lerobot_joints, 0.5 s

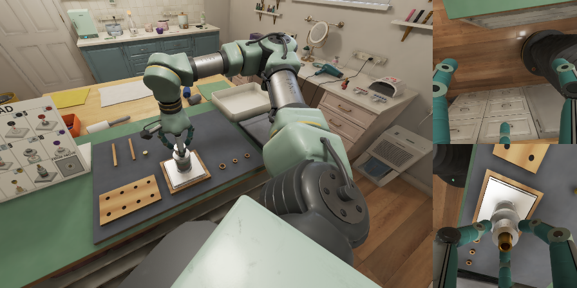R joints 111 58 -106 122 -112 103 -119, 408 -280 157, 0 0 -100, 86 -52 0, 45, tips 0 -31 147, 27 16 147, -26 15 147. L joints -16 127 23 119 -84 91 -79, 367 355 261, 0 0 -100, 0 -100 0, 142, tips 0 82 147, 71 -41 147, -71 -41 147. Torso joints 394. Base. Head -51 45. Camera 76 -63 551, 44 -55 -71, -77 -63 0
{"right_j1.pos": 111.3, "right_j2.pos": 57.9, "right_j3.pos": -106.3, "right_j4.pos": 121.7, "right_j5.pos": -112.1, "right_j6.pos": 103.5, "right_j7.pos": -119.4, "right_grip.pos": 32, "right_thumb_x.pos": 0.0, "right_thumb_y.pos": -30.5, "right_thumb_z.pos": 146.9, "right_index_x.pos": 26.6, "right_index_y.pos": 15.7, "right_index_z.pos": 146.6, "right_middle_x.pos": -26.2, "right_middle_y.pos": 15.3, "right_middle_z.pos": 146.8, "left_j1.pos": -16.4, "left_j2.pos": 126.8, "left_j3.pos": 23.1, "left_j4.pos": 118.8, "left_j5.pos": -84.1, "left_j6.pos": 90.7, "left_j7.pos": -79.4, "left_grip.pos": 100, "left_thumb_x.pos": 0.0, "left_thumb_y.pos": 82.0, "left_thumb_z.pos": 146.6, "left_index_x.pos": 71.1, "left_index_y.pos": -41.0, "left_index_z.pos": 146.5, "left_middle_x.pos": -71.1, "left_middle_y.pos": -41.0, "left_middle_z.pos": 146.5, "t1.pos": 393.8, "forward.pos": 0.0, "left.pos": 0.0, "turn_left.pos": 0.0, "pan.pos": -50.8, "tilt.pos": 45.0}

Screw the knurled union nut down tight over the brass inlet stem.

{"right_j1.pos": 113.2, "right_j2.pos": 57.6, "right_j3.pos": -108.9, "right_j4.pos": 121.6, "right_j5.pos": -110.8, "right_j6.pos": 101.7, "right_j7.pos": -148.5, "right_grip.pos": 32, "right_thumb_x.pos": 0.0, "right_thumb_y.pos": -30.6, "right_thumb_z.pos": 146.8, "right_index_x.pos": 26.4, "right_index_y.pos": 15.5, "right_index_z.pos": 146.5, "right_middle_x.pos": -26.4, "right_middle_y.pos": 15.0, "right_middle_z.pos": 146.8, "left_j1.pos": -16.4, "left_j2.pos": 126.8, "left_j3.pos": 23.1, "left_j4.pos": 118.7, "left_j5.pos": -84.1, "left_j6.pos": 90.6, "left_j7.pos": -79.4, "left_grip.pos": 100, "left_thumb_x.pos": 0.0, "left_thumb_y.pos": 82.0, "left_thumb_z.pos": 146.6, "left_index_x.pos": 71.1, "left_index_y.pos": -41.0, "left_index_z.pos": 146.5, "left_middle_x.pos": -71.1, "left_middle_y.pos": -41.0, "left_middle_z.pos": 146.5, "t1.pos": 393.9, "forward.pos": 0.0, "left.pos": 0.0, "turn_left.pos": 0.0, "pan.pos": -50.7, "tilt.pos": 45.0}
